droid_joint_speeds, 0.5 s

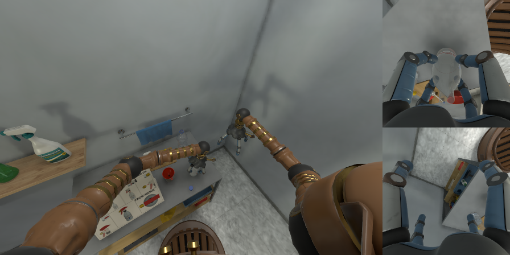R joints 65 49 -81 92 48 -98 -69, 663 -416 226, 0 0 -100, 0 100 0, 195, tips 0 -110 179, 109 0 179, 0 109 179, -109 0 179. L joints 6 48 -92 78 45 -89 112, 554 -104 96, 3 16 -99, -82 -57 -12, 67, tips 0 44 178, 43 1 179, 0 -42 178, -43 1 178. Torso joints 574. Base. Camera 117 -14 1038, 67 -9 -74, -14 -99 0

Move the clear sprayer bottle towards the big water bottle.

[0.00, 0.00, 0.00, 0.00, 0.00, 0.00, 0.00, 0.00, 0.000, 0.000, 0.000, 0.000, 0.000, 0.000, 0.000, 0.000, 0.000, 0.000, 0.000, 0.000, 0.00, -0.01, -0.01, -0.01, -0.01, 0.01, 0.00, 0.74, 0.000, 0.000, 0.000, 0.000, 0.000, 0.000, 0.000, 0.000, 0.000, 0.000, 0.000, 0.000, 0.000, 0.000, 0.000, 0.000]
